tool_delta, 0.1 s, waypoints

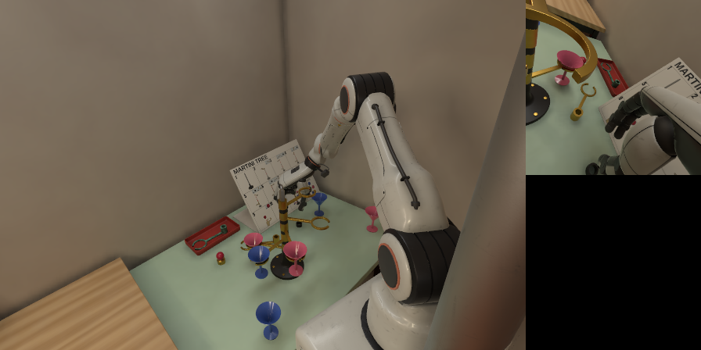R 62 674 942, 0 100 -1, -99 0 11, 40, tips 21 36 177, 33 97 178, 9 97 178, -14 57 94, -30 56 84. Base. Camera 790, -4 48 88, 100 9 0

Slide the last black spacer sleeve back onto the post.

R494488529500498497500t500501500i500501500m500499499r500501499l500500500 B500500500
